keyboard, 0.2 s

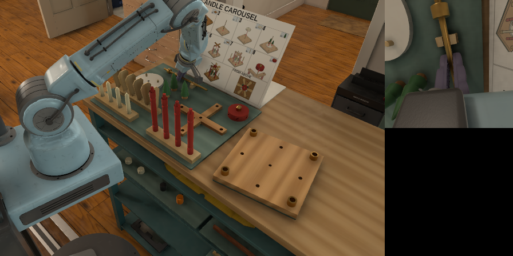R -42 685 1104, -27 93 25, 67 0 74, 7. Base. Camera 710, 1 65 76, 100 -1 0

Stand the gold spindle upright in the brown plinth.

> r2 x7
